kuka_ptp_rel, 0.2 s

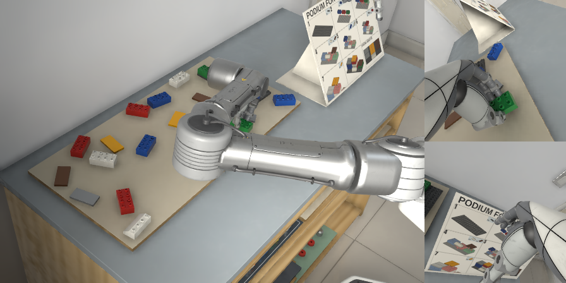R joints 84 60 -40 100 -108 100 -129, 610 -176 299, 0 0 -100, 100 0 0, 104, tips 9 -10 133, 25 112 135, 7 113 135, -11 113 131. L joints 70 78 -74 122 93 -42 -6, 582 228 49, 0 -1 -100, -46 89 -1, 27, tips 15 -28 134, 26 -71 135, 7 -72 135, -11 -46 60. Torso joints 567. Base. Camera -295 985 979, 60 -45 -66, -54 -84 9

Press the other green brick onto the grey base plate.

R: PTP_REL {A1 0.01, A2 0.01, A3 0.01, A4 0.05, A5 0.01, A6 0.02, A7 0.04}
L: PTP_REL {A1 -0.95, A2 -0.28, A3 -0.40, A4 -0.04, A5 -1.18, A6 0.78, A7 0.10}
L: GRIP(11.8)
